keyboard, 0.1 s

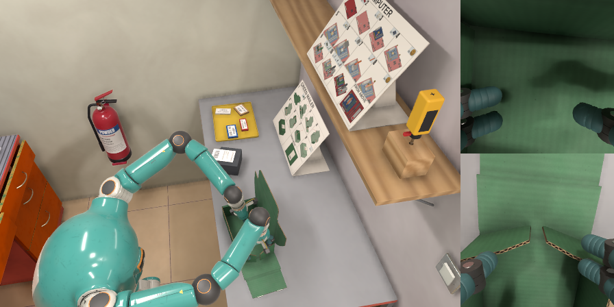R 41 1316 701, -2 100 0, -91 -2 -42, 70, tips 0 -43 145, 12 45 146, -12 44 146. L 0 1373 873, 21 97 10, 34 2 -94, 56, tips 0 37 134, 12 -36 136, -12 -36 136. Base. Camera 1404, -4 73 68, 100 5 0

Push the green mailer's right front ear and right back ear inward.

R> z4 L> f6 w1
